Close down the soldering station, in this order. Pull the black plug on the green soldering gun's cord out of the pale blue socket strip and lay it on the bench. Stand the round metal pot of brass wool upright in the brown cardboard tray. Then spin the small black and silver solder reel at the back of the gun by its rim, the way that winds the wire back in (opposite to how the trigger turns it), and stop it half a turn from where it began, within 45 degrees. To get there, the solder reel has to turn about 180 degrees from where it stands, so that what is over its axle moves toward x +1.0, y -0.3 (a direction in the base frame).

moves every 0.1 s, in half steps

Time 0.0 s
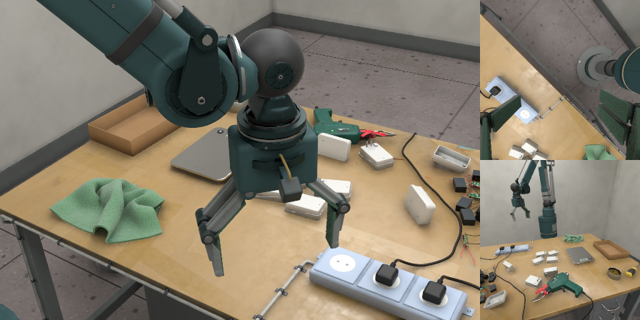C532 R503650425500600500402500481164e393471398

R500500500500500500460
R508502507500504500460
R521506516500508500460
R539512530500516500500
R557518543500524500460
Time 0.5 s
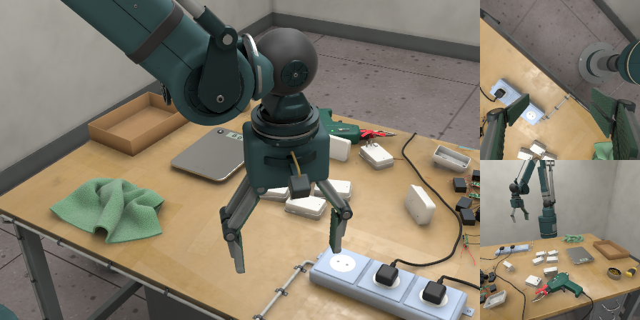C532 R508652429500600500401500488136e399471400

R571522554500528500460
R576524558502532499460
R577528560502534499460
R579532561502532499463
R579536561502532499500
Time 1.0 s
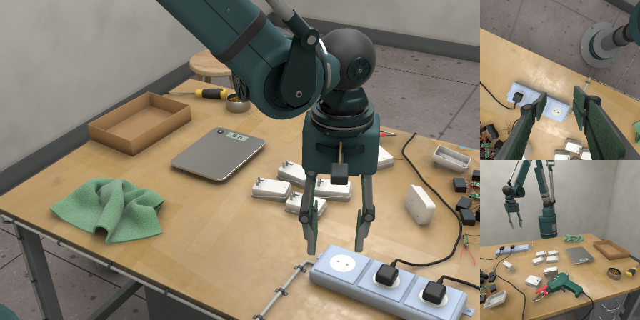C532 R531660447499600499402499522060e424478410

R577540556504532498500
R574546555503530496500
R571550554501530497500
R568552551501528497500
R560552544504524498500
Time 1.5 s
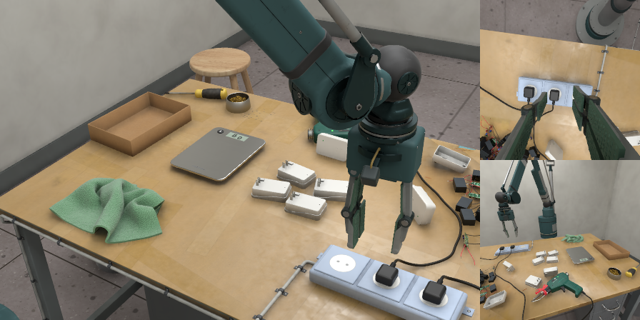C532 R551674462499600499413500549061e448490422

R544544534504518498500
R529532522503512496500
R514516511
R505506502
R500500500502500499500
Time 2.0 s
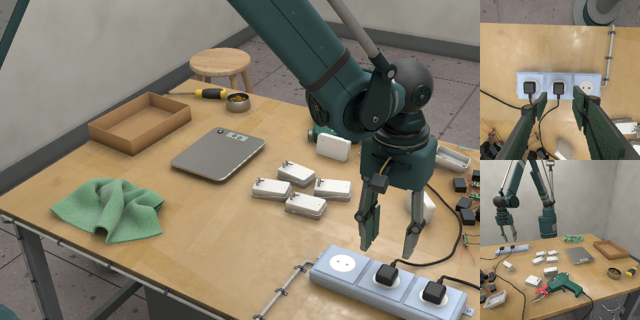C532 R557680467500600500417500555061e457496426

hold
hold
R499510498
R500526496
R502540495
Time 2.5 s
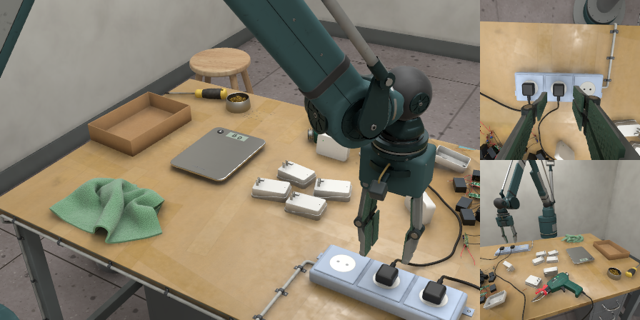C532 R557684466500600500417500556061e459497426

R501550493
R502550495
R501540497
R500532500
R500526500
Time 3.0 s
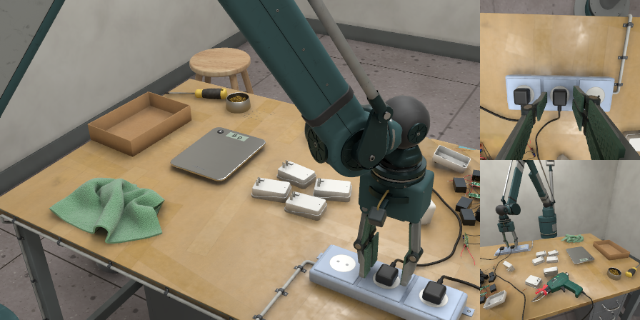C532 R557696465500600500417500556061e467503429

R500518500
hold
hold
R500500500500500500464
hold
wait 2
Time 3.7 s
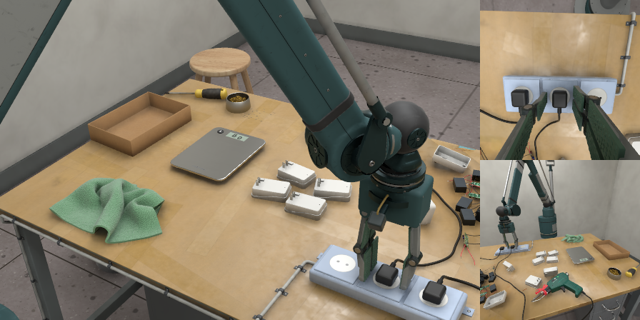C532 R557698465500600500417500556060e468505429

hold
hold
hold
hold
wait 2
R500492500
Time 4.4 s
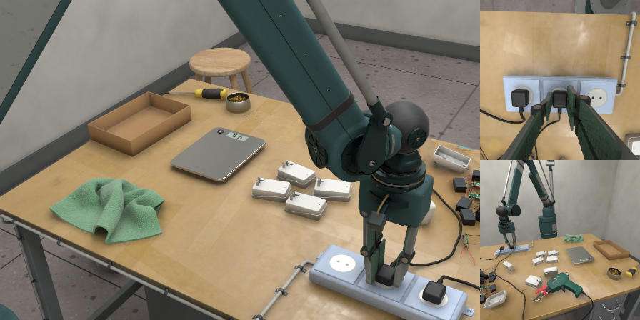C532 R557698465500600500417500556033e468505429

R500486500
R500478500
R500470500
R500464500
R498466501
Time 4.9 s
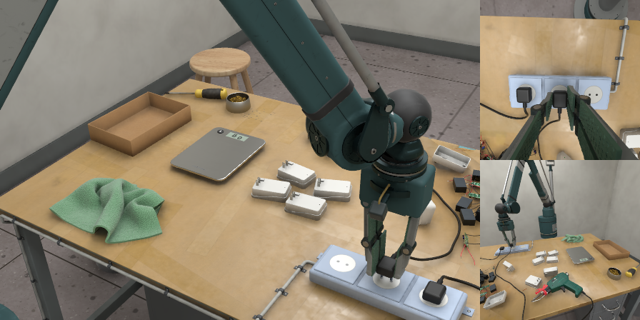C532 R557692465500600500417500556033e465502428

R500472500
R500478500
R500488500
hold
hold
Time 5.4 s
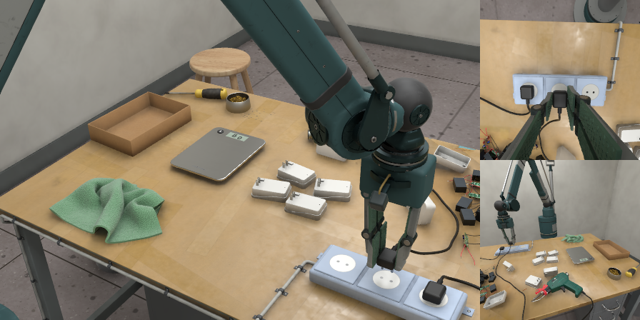C532 R557688465500600500417500556033e462499427

R496500515502508499500
R491500531503518496500
R487500546503526496500
R486498556504530496500
R486498561506532495500
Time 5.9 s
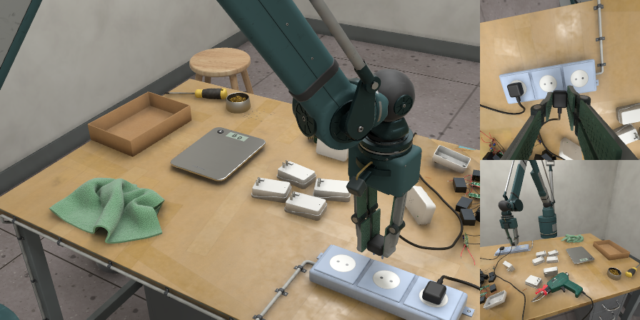C532 R554687476504600502431501572033e460499431

R483498560508532494500
R483498560508532494500
R483498560506532495500
R485498559505532493500
R485500559505532493500
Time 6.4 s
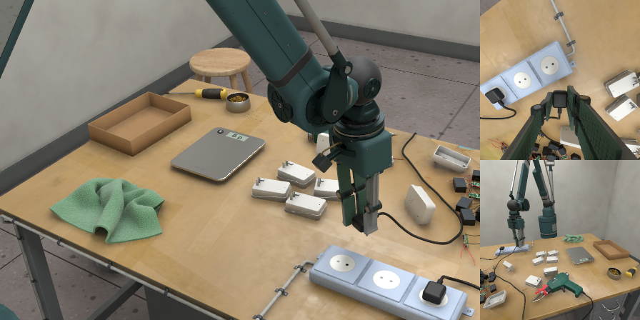C532 R549687493511599504458501591033e455498438

R485504559505532493500
R485514559505530493500
R488528544504522494500
R495540525503514496500
R496546511
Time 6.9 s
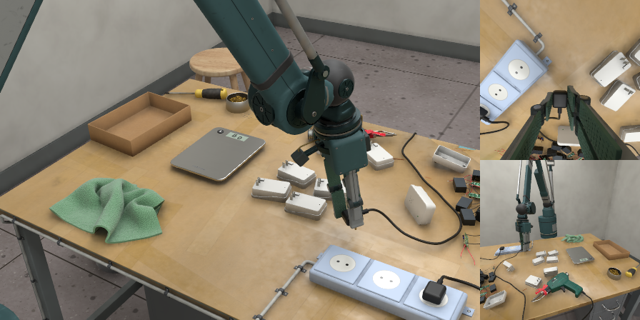C532 R546695505517598504479500598033e455502447

R499544503501502502500
R500534500
R500522500498500501523
R499510498
hold
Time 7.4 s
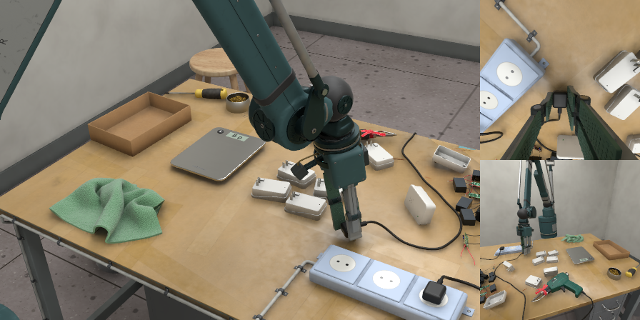C532 R546702505517598503479500598037e460507450

hold
hold
hold
hold
hold
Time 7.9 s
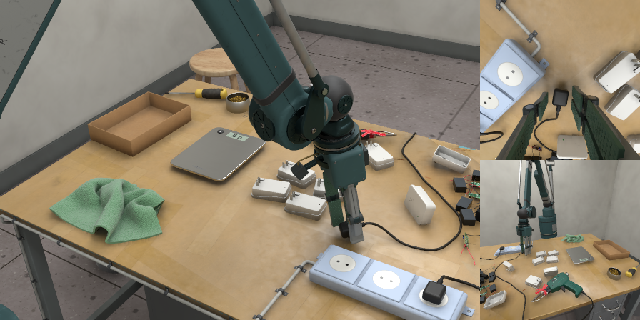C532 R546701505517598503479500598056e459507450

R500484500501500502500
R498462501
R494438505500502504500
R489426519498502505500
R478432546498506505500
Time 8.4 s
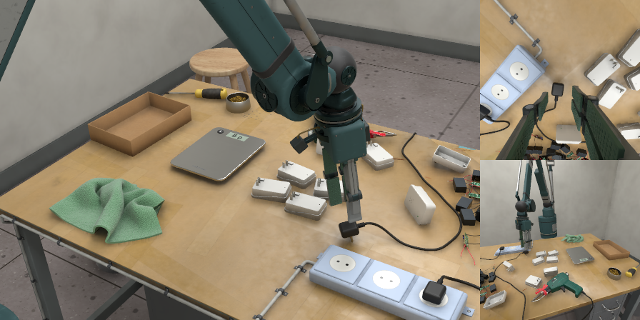C532 R544687508513599502480500598056e452500446

R469450573500512504540
R466474593501514502540
R463492601501516502540
R464502603501516502540
R466500602501514502532
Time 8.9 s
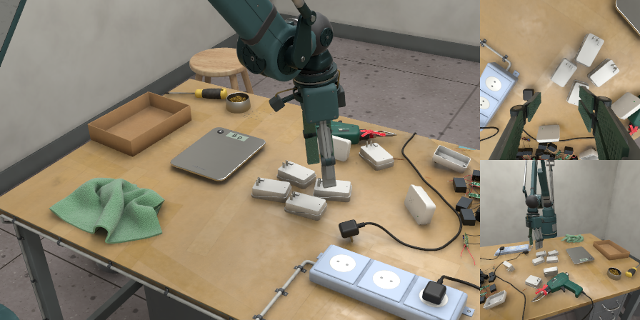C532 R534682534511599499495501600096e446500455

R464500603502514504500
R463502601504516503500
R463502601504516503500
R463500601504514503500
R466500602504514503500
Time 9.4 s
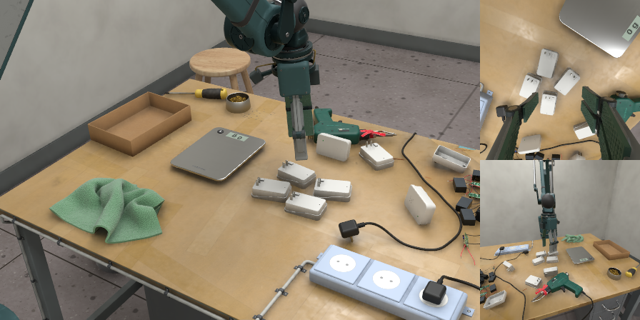C532 R524682562509600497510502599100e442507469

R463502601504516503500
R463502601504516503500
R465500600504514503500
R466500602505514502500
R464502603505516502500
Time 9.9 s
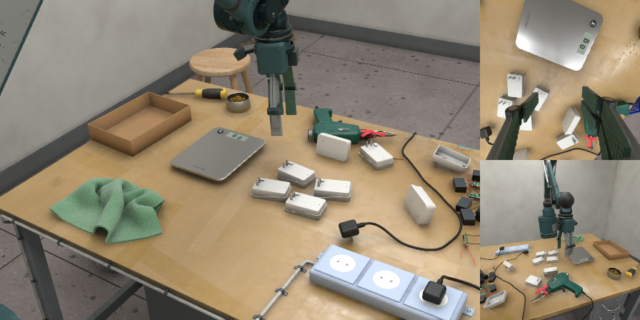C532 R515682587506600497524502597100e439516483

R463502601504516503500
R465502600504514503500
R465500600505514502500
R464502603505516502500
R464502603505516502500
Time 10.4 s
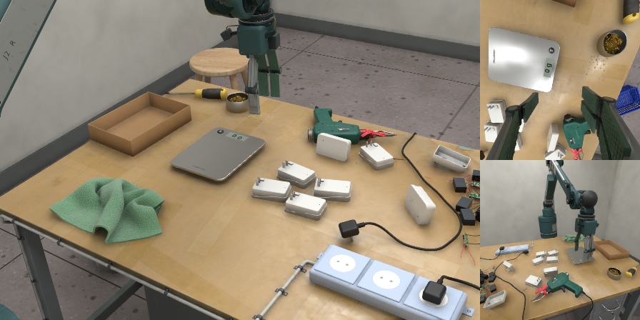C532 R504682618503600496540502591100e436528497

R465504600505514502500
R465506600505514502500
R464510603507516501500
R463514601507516501500
R466516597505514502500
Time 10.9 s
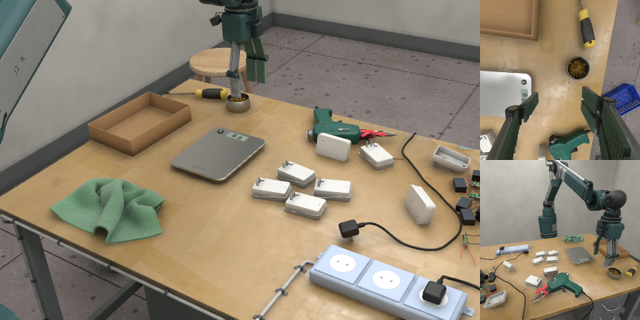C532 R493684646501600497554502584100e433545512

R469520591505514502500
R473522580507512501500
R478518560507508501500
R486512540506506499500
R494506519
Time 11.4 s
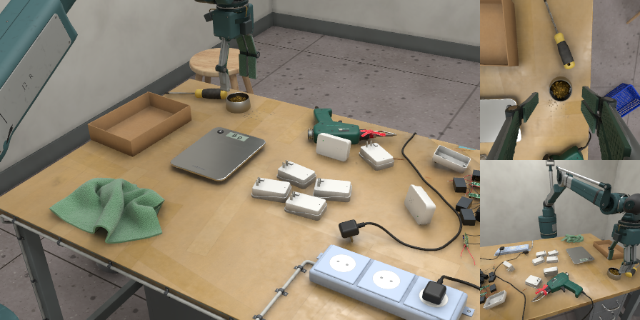C532 R487688663500600498561501579100e431563522

hold
R502500499503500501500
hold
R503502501
R500512500
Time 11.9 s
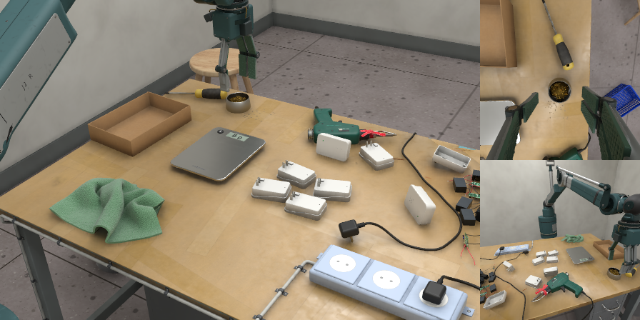C532 R487689663500600500561500579100e431563522

R500528500
R499544498
R501552497
R500552500
R500548500
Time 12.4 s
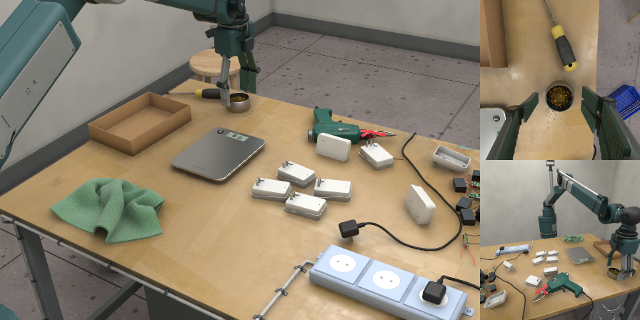C532 R487701663500600500561500579100e432568524

R500538500
R500526500
R500512500
hold
R500500500500500500465
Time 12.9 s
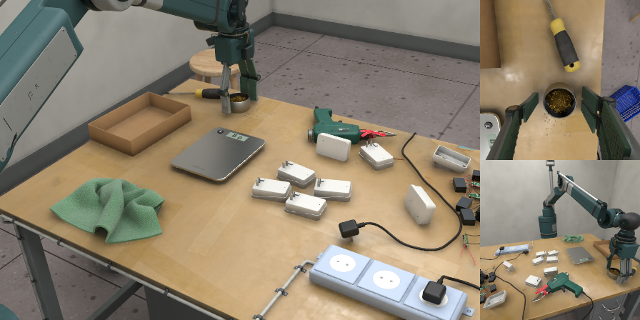C532 R487706663500600500561500579100e432572525

hold
hold
hold
hold
hold
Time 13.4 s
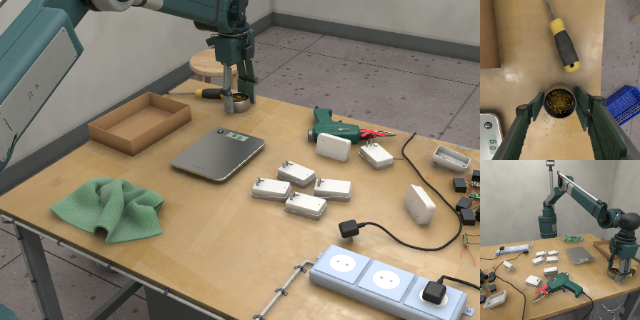C532 R487706663500600500561500579074e432572525

hold
hold
R500484500
R500466500
R499442498
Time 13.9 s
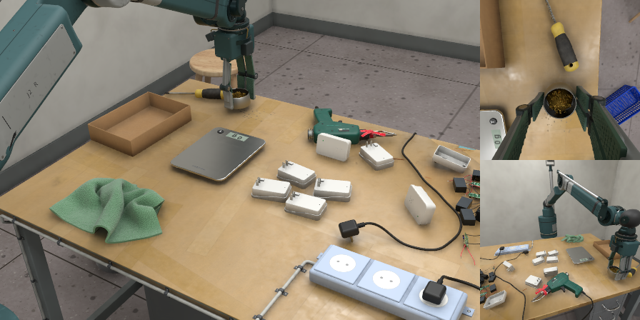C532 R487701663500600500561500579074e432570524

R495428498
R475420490500504500500
R453430481500508500500
R429454473500510500500
R415480468500512500500
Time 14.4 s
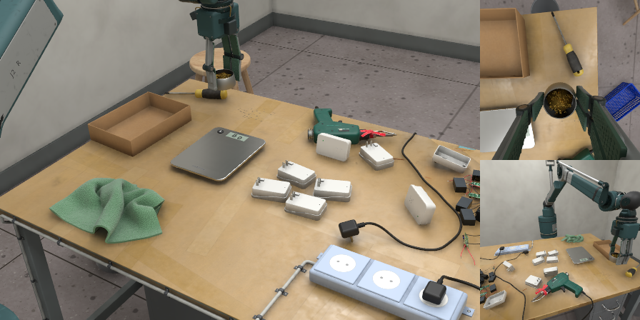C532 R475685658501600501566499575074e426551518

R410494467498514501500
R409496465496516502500
R409500465495516503500
R407500466496514502500
R408502468496514502500
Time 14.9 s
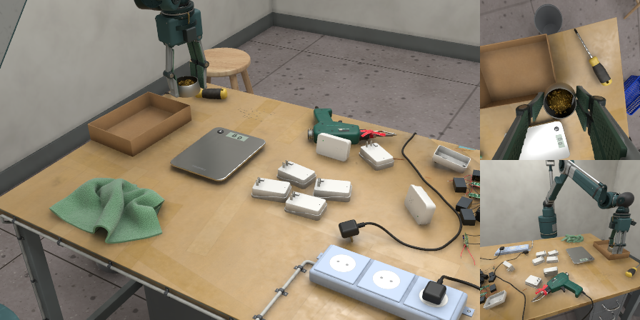C532 R452684649501600501576498565074e413535512

R408504468497514504500
R410508467497514504500
R412510466496514502500
R420512468496512502500
R429512475497510504500
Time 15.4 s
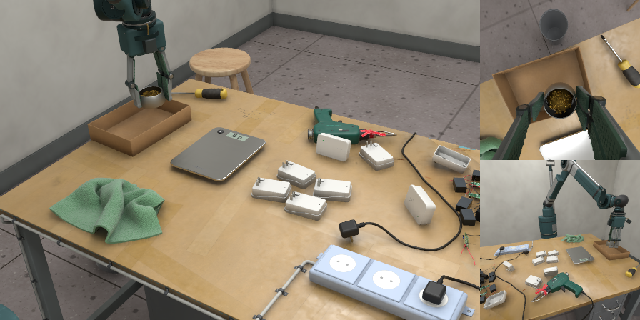C532 R425687638501600501584499554074e402526508

R448510481497508504500
R465506488498506501500
R484504495
hold
hold
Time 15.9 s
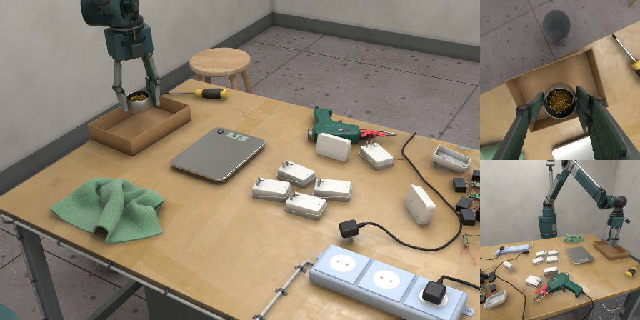C532 R419689636500600500586500551074e398525508

hold
R500512500
R500528500
R500542500
R500548500
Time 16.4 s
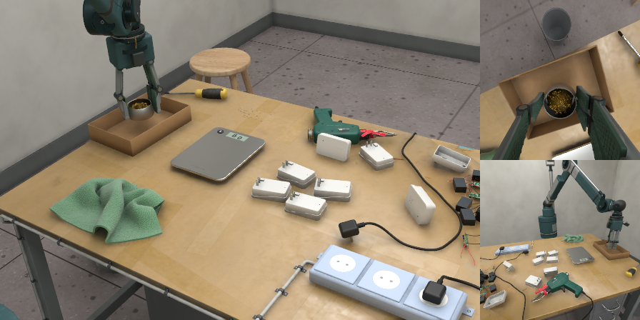C532 R419694636500600500586500551074e399528510

R500548500
R500542500
R500530500
R500520500498500501516
R500508500
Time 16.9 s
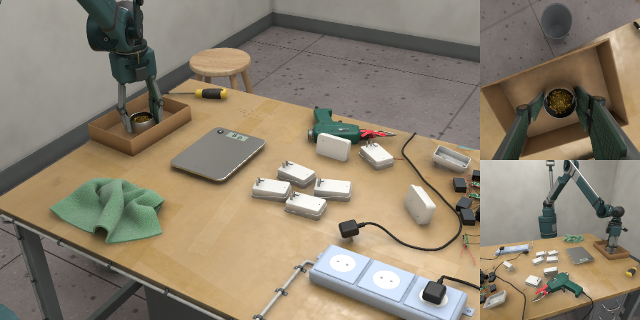C532 R419705636500600499586500551074e399534515

R500502500500500500500
R500500500
hold
hold
hold
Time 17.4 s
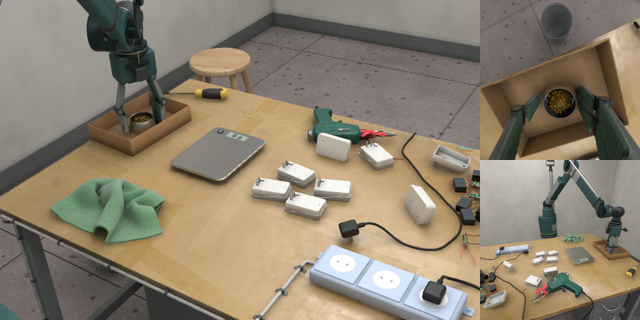C532 R419705636500600500586500551090e399534515

hold
R500482500
R500462500
R500436500
R506422499
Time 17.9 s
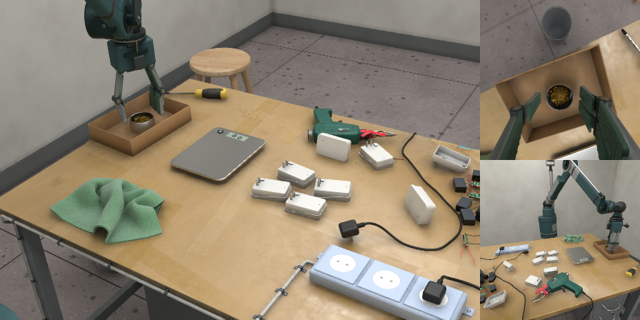C532 R419694636500600500586500551091e399530512

R533420490500506500500
R562436485500510500460
R585464478501512502460
R598488473502516499460
R607500472500516500460
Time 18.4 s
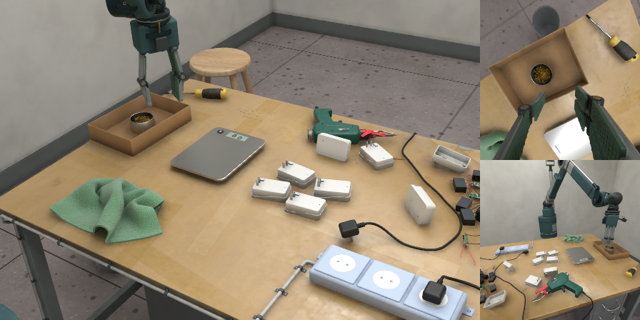C532 R440683631500600500591500541060e406522503

R604502471500516500460
R607502472499516498466
R605500473499516498500
R605500473499516498500
R604500471501516497500
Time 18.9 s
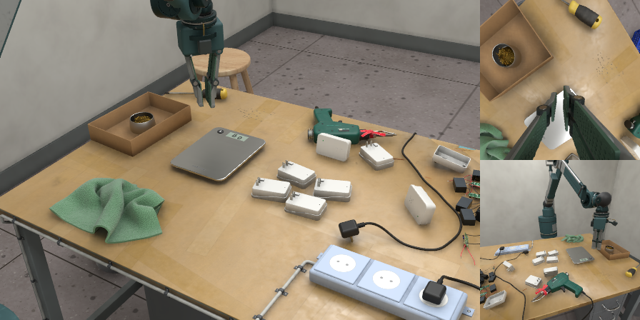C532 R469683623499600500596501526015e420523500

R603502473501516497500
R603502473499516498500
R603500473498516496500
R604498471498516496500
R602502472501516497500
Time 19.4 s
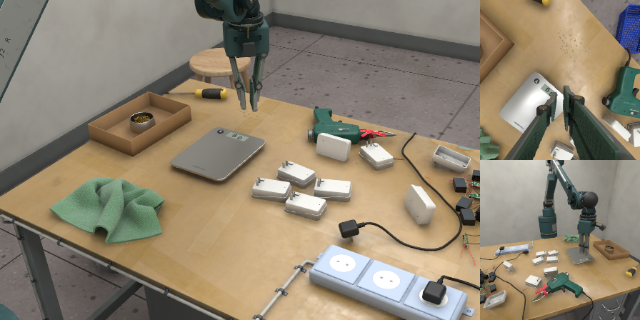C532 R498683615499600500599501511015e434526497

R603506473501516497500
R602508472501516497500
R600514473499516498500
R595516475499514498500
R583516479500512496500
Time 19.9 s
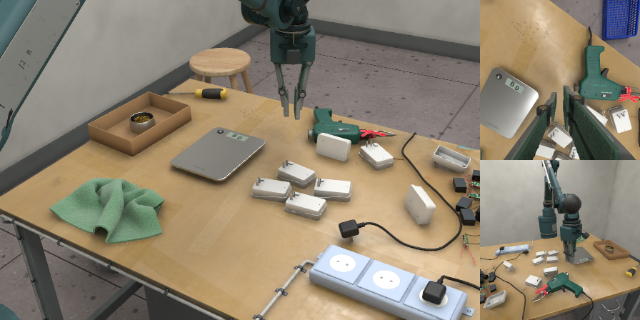C532 R523686609498600500600502497015e448533495

R561512483500510496500
R538510490501506497500
R518506496
R504500500
hold
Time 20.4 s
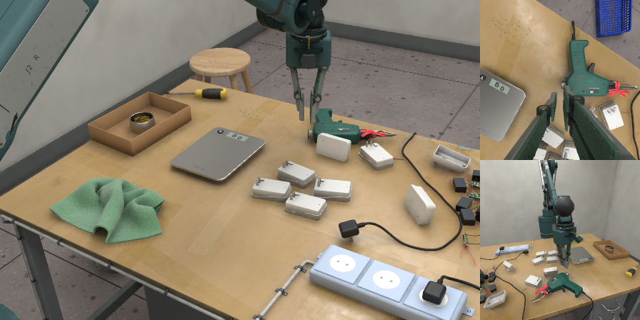C532 R533688606499600500600501492015e452536494

hold
hold
R500500500
R499508498
R496520497
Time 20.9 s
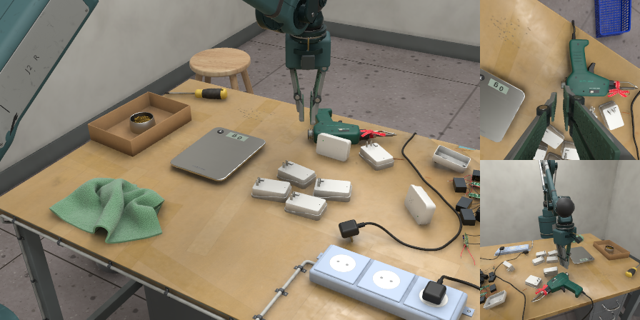C532 R533689606500600500600500492015e452536494

R496532496500498500500
R497536495
R499534498
R500528500
R500518500
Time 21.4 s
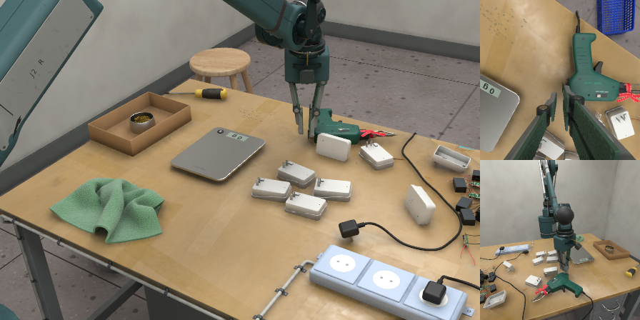C532 R533698605500600500600500493015e454540496

R499508498
hold
hold
hold
hold
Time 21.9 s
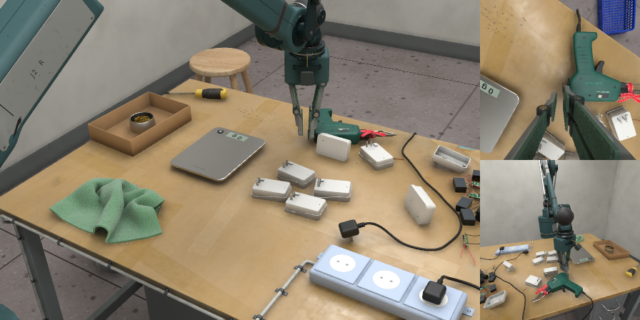C532 R532699605500600500600500493015e454540496

R501504502
R501508502
R500508500
R499508498
R500508500
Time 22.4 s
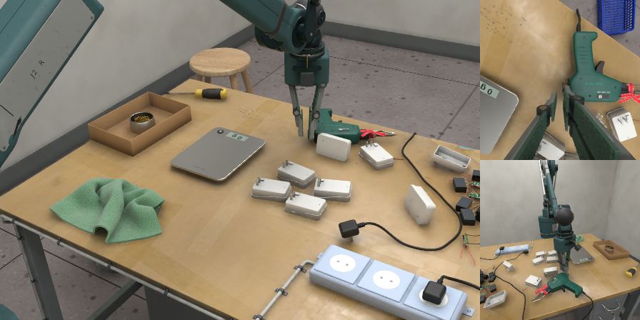C532 R533699605500600501600500493015e454541497

R501508506
R500508513
R501508520
R501508524
R501508524
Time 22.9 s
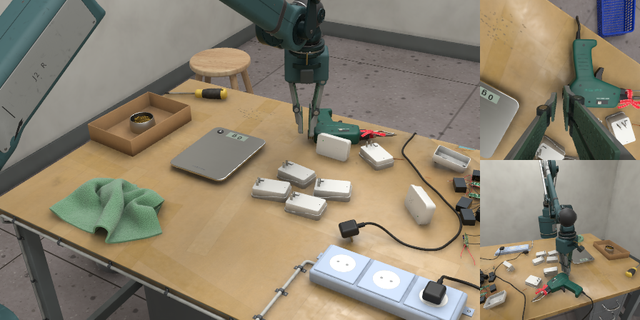C532 R533699609500600500600500493015e454543498

R500508522
R502508521
R503508523
R503508523
R502508521
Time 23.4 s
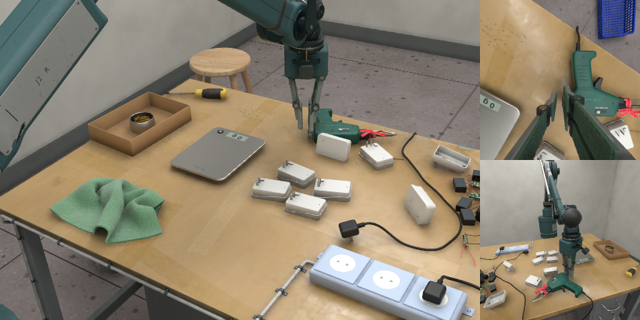C532 R533699615500600499600500493015e454548501

R502508517
hold
hold
hold
R501494502
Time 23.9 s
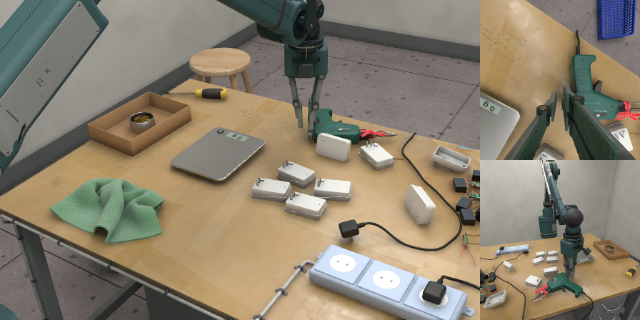C532 R533699617500600499600500493015e454549502

R501480502503500501540
R500458500502500499540
R499442498500500500540
R499428498500500500540
R500420500500500500540
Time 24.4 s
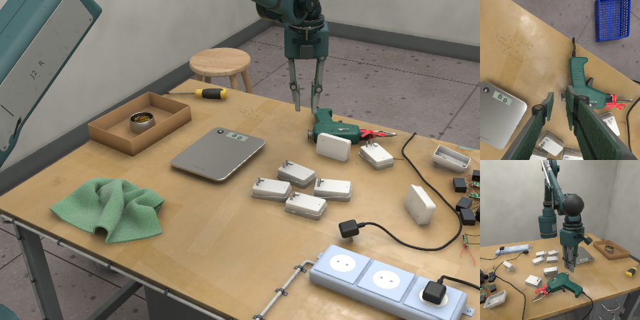C532 R533684617500600500600500493040e452542499

R500424500500500500540
R500436500500500500540
R500454500500500500540
R500470500502500499540
R501486502502500499540
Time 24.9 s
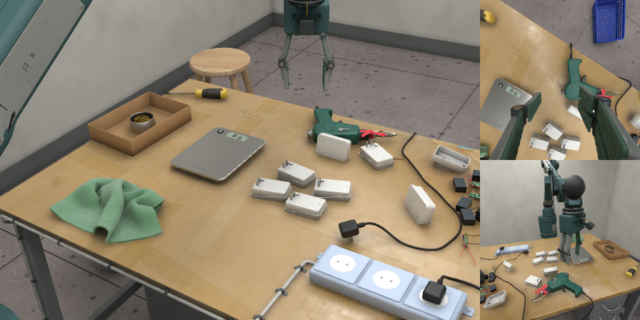C532 R533671617500600500600500493088e449535495

R500496500500500500540
R500500500500500500540
R500500500500500500540
R500500500500500500523
hold
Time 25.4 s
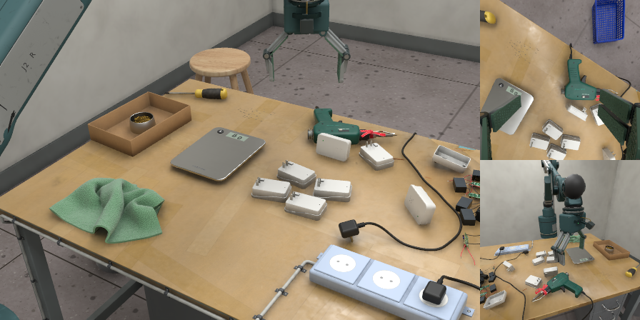C532 R533670617500600500600500493164e449535495

hold
hold
hold
hold
hold
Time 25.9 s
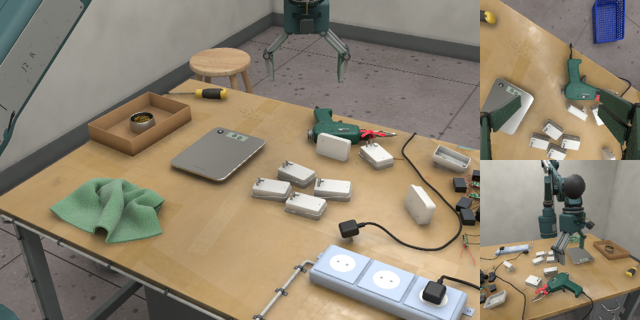C532 R533670617500600500600500493164e449535495

hold
hold
hold
hold
hold
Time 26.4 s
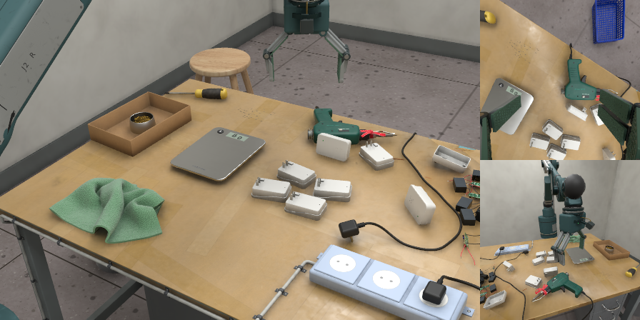C532 R533670617500600500600500493164e449535495

hold
hold
